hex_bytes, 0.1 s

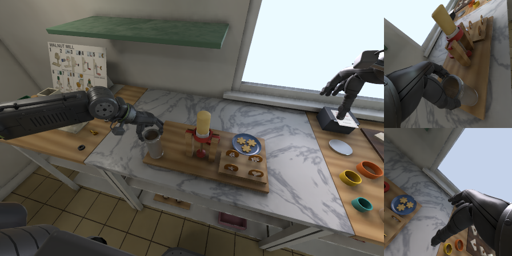R 345 220 301, 0 100 0, 25 0 97, 81, tips 13 -10 103, 18 89 104, 3 90 105, -11 90 102, -24 88 86. L -149 413 365, 0 100 -1, -84 0 -54, 55, tips 13 -6 105, 20 -73 105, 5 -73 105, -9 -35 48, -18 -34 43. Base. Head 14 46. Camera 1359, 0 72 70, 100 0 0

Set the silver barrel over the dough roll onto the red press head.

8008008008008008000008008008008008008008008008008008008008008008007FA8036DB80F7EB75D80B800800800800800800800800800800800800800800800800800800800800
